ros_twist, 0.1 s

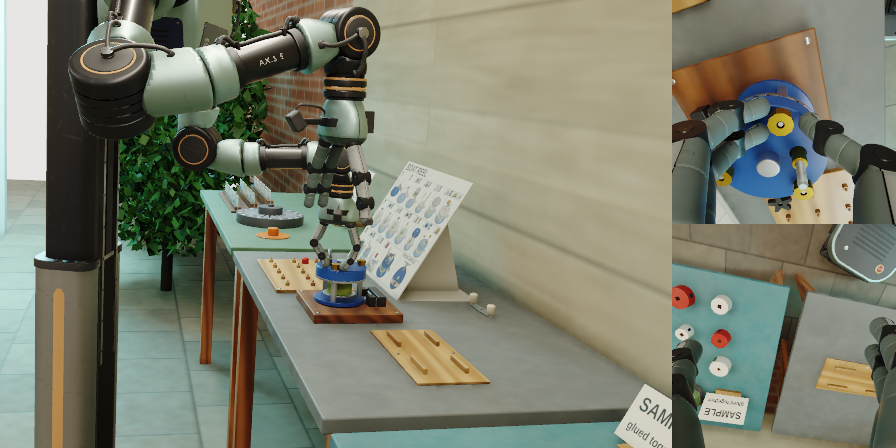R 384 -371 349, 3 0 -100, -50 87 -1, 126, tips 0 -75 146, 12 74 147, -12 74 147. L 369 255 125, 0 0 -100, -100 5 0, 22, tips 0 20 145, 12 -19 146, -12 -20 146. Base. Camera 407 -1477 519, -2 98 -18, 100 4 7

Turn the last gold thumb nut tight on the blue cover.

right_twist: {linear: {x: 0.000, y: 0.000, z: 0.000}, angular: {x: 0.00, y: 0.00, z: 0.00}}
right_gripper: {position: 0.126}
right_thumb: {thumb_x: 0.000, thumb_y: 0.000, thumb_z: 0.000}
right_index: {index_x: 0.000, index_y: 0.000, index_z: 0.000}
right_middle: {middle_x: 0.000, middle_y: 0.000, middle_z: 0.000}
left_twist: {linear: {x: 0.003, y: -0.002, z: -0.003}, angular: {x: 0.00, y: 0.00, z: 2.03}}
left_gripper: {position: 0.022}
left_thumb: {thumb_x: 0.000, thumb_y: -0.016, thumb_z: 0.000}
left_index: {index_x: 0.000, index_y: 0.011, index_z: 0.000}
left_middle: {middle_x: 0.000, middle_y: 0.011, middle_z: 0.001}
cmd_vel: {linear: {x: 0.000, y: 0.000}, angular: {z: 0.00}}
